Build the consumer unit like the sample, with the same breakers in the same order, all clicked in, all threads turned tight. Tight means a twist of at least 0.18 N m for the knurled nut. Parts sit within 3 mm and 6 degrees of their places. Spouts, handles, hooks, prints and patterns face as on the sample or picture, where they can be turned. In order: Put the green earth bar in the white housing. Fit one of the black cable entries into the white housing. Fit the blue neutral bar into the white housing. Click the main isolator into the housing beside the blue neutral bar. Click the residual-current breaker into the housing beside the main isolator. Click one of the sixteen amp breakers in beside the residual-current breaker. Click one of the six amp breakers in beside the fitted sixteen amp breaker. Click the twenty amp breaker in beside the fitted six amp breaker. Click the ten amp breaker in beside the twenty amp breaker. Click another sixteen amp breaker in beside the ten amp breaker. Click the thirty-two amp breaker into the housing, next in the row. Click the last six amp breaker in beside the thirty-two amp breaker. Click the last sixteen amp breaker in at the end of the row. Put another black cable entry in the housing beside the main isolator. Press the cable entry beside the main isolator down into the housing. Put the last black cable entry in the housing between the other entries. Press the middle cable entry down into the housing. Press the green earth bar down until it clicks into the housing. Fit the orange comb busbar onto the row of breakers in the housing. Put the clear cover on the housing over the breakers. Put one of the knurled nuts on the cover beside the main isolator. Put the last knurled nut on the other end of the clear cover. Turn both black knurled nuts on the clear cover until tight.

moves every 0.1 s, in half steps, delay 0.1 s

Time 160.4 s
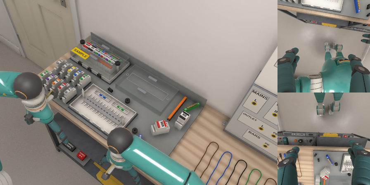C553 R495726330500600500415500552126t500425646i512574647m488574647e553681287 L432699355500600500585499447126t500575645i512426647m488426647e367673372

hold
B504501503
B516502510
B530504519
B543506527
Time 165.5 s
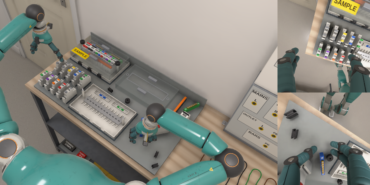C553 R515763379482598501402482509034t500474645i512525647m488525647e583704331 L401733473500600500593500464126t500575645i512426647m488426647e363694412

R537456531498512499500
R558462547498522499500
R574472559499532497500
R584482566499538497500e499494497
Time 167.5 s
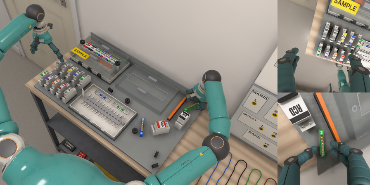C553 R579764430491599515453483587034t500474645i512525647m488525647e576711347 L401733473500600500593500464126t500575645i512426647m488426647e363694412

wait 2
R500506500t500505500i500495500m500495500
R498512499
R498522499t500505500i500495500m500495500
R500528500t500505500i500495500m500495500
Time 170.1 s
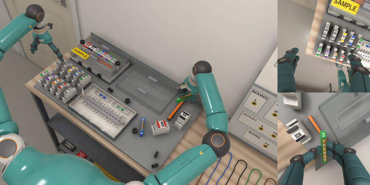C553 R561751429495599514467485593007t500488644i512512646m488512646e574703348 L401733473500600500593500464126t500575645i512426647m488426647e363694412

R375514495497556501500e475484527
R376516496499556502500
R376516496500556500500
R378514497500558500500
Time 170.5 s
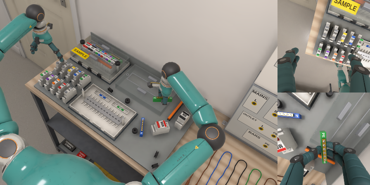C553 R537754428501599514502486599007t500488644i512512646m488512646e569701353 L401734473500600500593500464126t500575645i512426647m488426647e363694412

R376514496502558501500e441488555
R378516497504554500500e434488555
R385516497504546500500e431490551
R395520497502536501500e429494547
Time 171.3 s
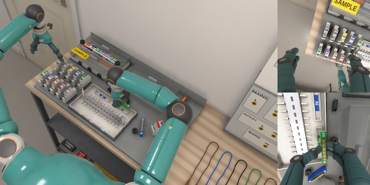C553 R491763427511598514559483579007t500488644i512512646m488512646e543699374 L401734473500600500593500464126t500575645i512426647m488426647e363694412

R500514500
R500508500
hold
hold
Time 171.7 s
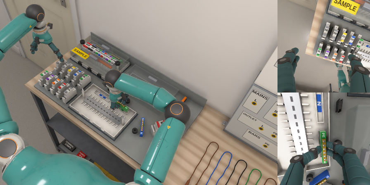C553 R491766427510598514559483579007t500488644i512512646m488512646e543701374 L401733473500600500593500464126t500575645i512426647m488426647e363694412

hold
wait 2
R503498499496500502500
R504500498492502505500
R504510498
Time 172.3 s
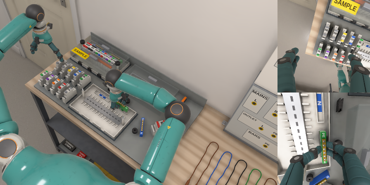C553 R491766427509599511559486579007t500488644i512512646m488512646e543701374 L401733473500600500593500464126t500575645i512426647m488426647e363694412

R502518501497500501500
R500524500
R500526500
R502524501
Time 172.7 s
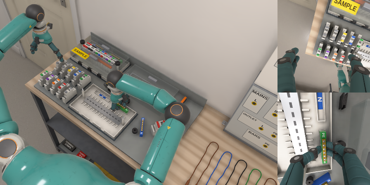C553 R491770427508599510559487579007t500488644i512512646m488512646e544703375 L401733472500600500593500464126t500575645i512426647m488426647e363694412

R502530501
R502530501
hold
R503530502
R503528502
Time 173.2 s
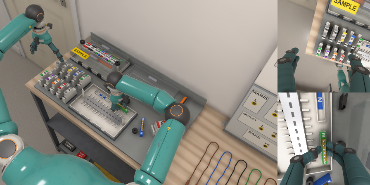C553 R491770427508599511560486579007t500488644i512512646m488512646e544704375 L401733472500600500593500464126t500575645i512426647m488426647e363694412

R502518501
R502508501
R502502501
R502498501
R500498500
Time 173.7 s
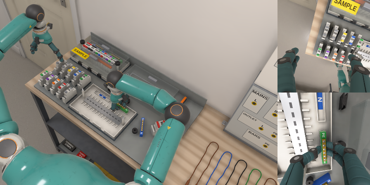C553 R491770427508599510559487579007t500488644i512512646m488512646e544704375 L401733473500600500593500464126t500575645i512426647m488426647e363694412

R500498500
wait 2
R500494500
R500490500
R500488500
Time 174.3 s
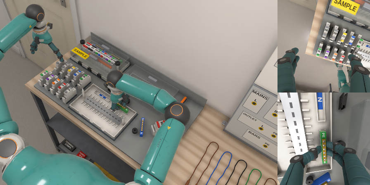C553 R491769427508599510559487579007t500488644i512512646m488512646e544703375 L401733473500600500593500464126t500575645i512426647m488426647e363694412

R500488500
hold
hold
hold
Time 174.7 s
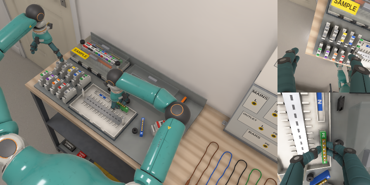C553 R491767427508599510559487579007t500488644i512512646m488512646e544702375 L401733473500600500593500464126t500575645i512426647m488426647e363694412

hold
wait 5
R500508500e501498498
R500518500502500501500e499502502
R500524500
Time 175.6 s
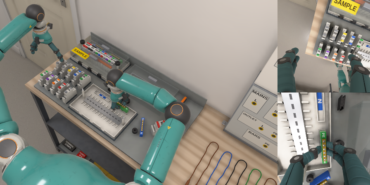C553 R491769427508599510559487579007t500488644i512512646m488512646e544703375 L401733473500600500593500464126t500575645i512426647m488426647e363694412

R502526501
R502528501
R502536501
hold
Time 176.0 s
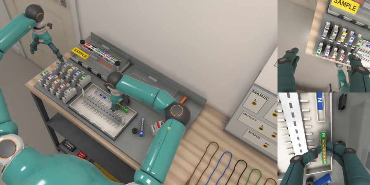C553 R491770427508599512560485579007t500488644i512512646m488512645e544704375 L401733472500600500593500464126t500575645i512426647m488426647e363694412

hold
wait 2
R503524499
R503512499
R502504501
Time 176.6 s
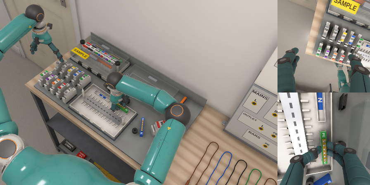C553 R491770427508599512560486579007t500488644i512512646m488512645e544703375 L401733472500600500593500464126t500575645i512426647m488426647e363694412

R502500501
R500498500
hold
R500500500
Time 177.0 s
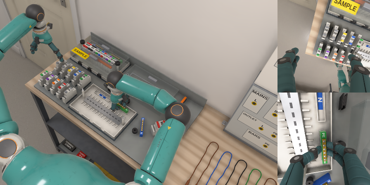C553 R491770427508599511560487579007t500488644i512512646m488512646e544703375 L401733473500600500593500464126t500575645i512426647m488426647e363694412

hold
Rt500530482i500475488m500475488
Rt500511495i500491497m500491497
R500502500t500499500i500501500m500501500
R499500497t500498500i500502500m500502500
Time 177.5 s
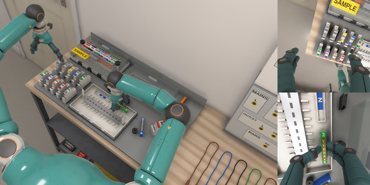C553 R491770427508599511560487579010t500487645i512513646m488513646e544703375 L401733472500600500593500464126t500575645i512426647m488426647e363694412

R499498497t500498500i500503500m500503500
R499486497t500497500i500504500m500504500
R501470498t500491500i500509500m500509500
R505450492498492499500i500508500m500508500
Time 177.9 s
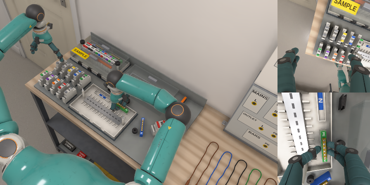C553 R491766427508599511559487579019t500482645i512518646m488518646e544702374 L401733473500600500593500464126t500575645i512426647m488426647e363694412

R512438482497484498500t500493501e512464482
R523442467496470500500i500502500m500502500e531466470
R536454452494456498500
R547468435492442497500
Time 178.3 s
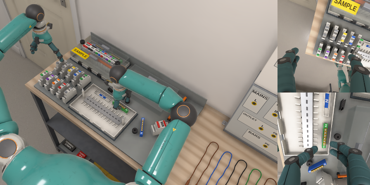C553 R496754419506599509540489591031t500475645i512524646m488524646e551695368 L401733473500600500593500464126t500575645i512426647m488426647e363694412

R555482422491430496500
R560494418489424498500
R561502416489422498500e571508431
R561508416491422499500e566506424
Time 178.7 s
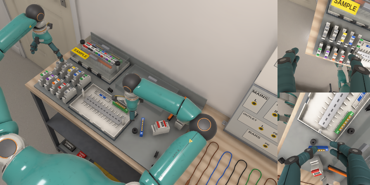C553 R509752401504600506485495599031t500475646i512524646m488524646e566696354 L401733473500600500593500464126t500575645i512426647m488426647e363694412

R560510415493422500500
R560514415493422500500
R561516416493424500500
R559522419493430500500
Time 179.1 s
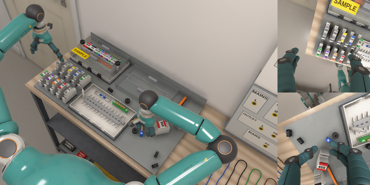C553 R522755382501600503433499574031t500475646i512524646m488524646e580699335 L401733473500600500593500464126t500575645i512426647m488426647e363694412

R553526425494438501500
R545538438496456502500
R532546454497476501500
R518542476497490501500
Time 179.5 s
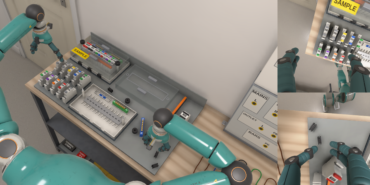C553 R532763368499600500412500547031t500475646i512524646m488524646e586703317 L401733472500600500593500464126t500575645i512426647m488426647e363694412

R504534493
R500520500
hold
hold
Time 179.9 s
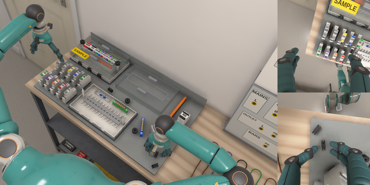C553 R533768367499600499411500546031t500475646i512524646m488524646e586704316 L401733473500600500593500464126t500575645i512426647m488426647e363694412

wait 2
R502504501t500505500i500495500m500496500
R502508501501498498500
R502514501t500505500i500495500m500496500
R500520500t500505500i500495500m500496500e501502503
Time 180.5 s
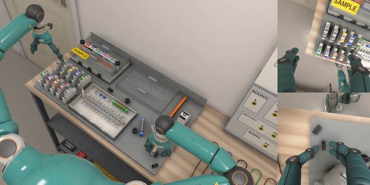C553 R533769367500600500411500545024t500479646i512520646m488521646e586705316 L401733473500600500593500464126t500575645i512426647m488426647e363694412

R500518500t500505500i500495500m500496500e498496503
R500512500t500505500i500495500m500496500
R500506500t500505500i500495500m500496500
Rt500505500i500495500m500496500
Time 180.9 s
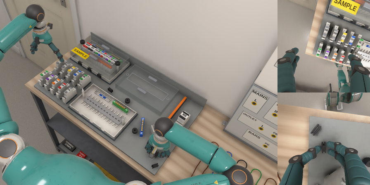C553 R533772367500600500411500545013t500485646i512514647m488516646e586705317 L401734473500600500593500464126t500575645i512426647m488426647e363694412

Rt500505500i500495500m500496500
Rt500500499i500499500m500495500
Rt500515492i500488494m500489495
R500500500t500530481i500476487m500478488
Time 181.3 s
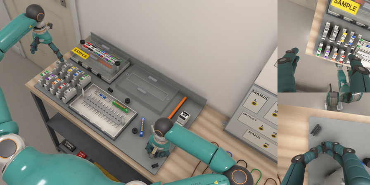C553 R533772368500600500411500545008t500487646i512512647m488513647e586705317 L401733473500600500593500464126t500575645i512426647m488426647e363694412

R500490500t500540471i500468481m500470482
R494476501
R476472511500494500500t500537472
R454474523500482500500
